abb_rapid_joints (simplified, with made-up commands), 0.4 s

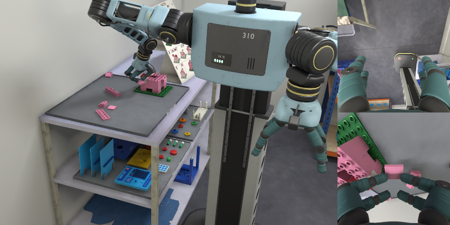R joints -36 103 -110 117 121 57 -12, -189 -536 84, -13 -34 -93, 94 -35 -1, 20, tips 19 -17 109, 19 19 109, -19 14 107, -19 -14 107. L joints 106 48 -94 91 -79 98 -47, 505 236 310, 0 0 -100, 0 -100 0, 112, tips 19 66 131, 19 -66 131, -19 -66 131, -19 66 131. Torso joints 739. Base. Camera 1195 275 728, -81 -37 -45, -43 90 2
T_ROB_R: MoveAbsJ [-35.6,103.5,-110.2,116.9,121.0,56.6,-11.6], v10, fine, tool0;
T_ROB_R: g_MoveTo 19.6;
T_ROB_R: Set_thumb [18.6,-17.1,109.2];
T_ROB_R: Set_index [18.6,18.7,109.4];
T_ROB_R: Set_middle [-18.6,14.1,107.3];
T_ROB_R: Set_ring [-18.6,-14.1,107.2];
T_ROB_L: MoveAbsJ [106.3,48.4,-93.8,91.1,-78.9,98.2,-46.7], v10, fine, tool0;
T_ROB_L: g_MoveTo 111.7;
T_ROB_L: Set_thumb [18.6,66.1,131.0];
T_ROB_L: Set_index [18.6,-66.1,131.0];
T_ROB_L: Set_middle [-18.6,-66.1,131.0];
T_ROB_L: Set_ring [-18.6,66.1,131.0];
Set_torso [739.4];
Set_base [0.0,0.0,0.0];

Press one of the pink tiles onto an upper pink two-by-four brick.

T_ROB_R: MoveAbsJ [-41.2,87.3,-119.1,106.6,117.8,80.2,-25.8], v200, fine, tool0;
T_ROB_R: g_MoveTo 5.0;
T_ROB_R: Set_thumb [18.6,-12.0,106.2];
T_ROB_R: Set_index [18.6,11.2,105.0];
T_ROB_R: Set_middle [-18.6,10.4,105.9];
T_ROB_R: Set_ring [-18.6,-12.1,106.2];
T_ROB_L: MoveAbsJ [106.3,48.2,-93.8,90.8,-78.9,98.2,-46.9], v10, fine, tool0;
Set_base [0.1,0.0,0.0];
